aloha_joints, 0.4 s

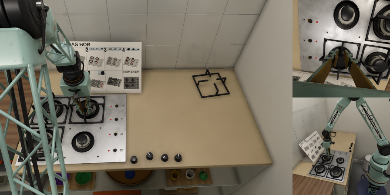R joints -7 32 118 0 30 5, 684 75 62, 0 0 -100, -2 100 0, 24. Torso joints 101. Camera 30 -202 1005, 61 -4 -79, -3 -100 3
[-0.115, 0.565, 2.056, -0.005, 0.520, 0.095, 0.14, 0.101]

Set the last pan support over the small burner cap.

[-0.107, 0.536, 2.044, -0.004, 0.562, 0.087, 0.24, 0.101]
